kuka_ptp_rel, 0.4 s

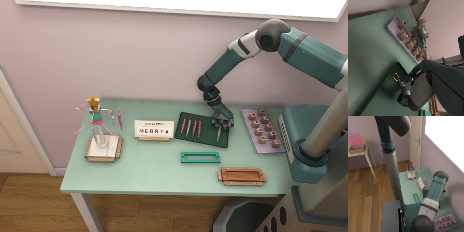R joints -56 73 80 68 151, 288 338 8, -31 7 -95, -20 -98 0, 6, tips 17 32 106, 18 62 108, 6 42 71. Torso joints 740. Base. Camera -490 537 872, 69 2 -72, 9 -99 6

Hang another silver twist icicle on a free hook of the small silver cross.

PTP_REL {A1 -0.09, A2 0.74, A3 -0.77, A4 0.04, A5 0.07}
GRIP(6.2)
SET_thumb({thumb_x 0.0, thumb_y -0.4, thumb_z 1.1})
SET_middle({middle_x 0.0, middle_y 0.7, middle_z 1.3})
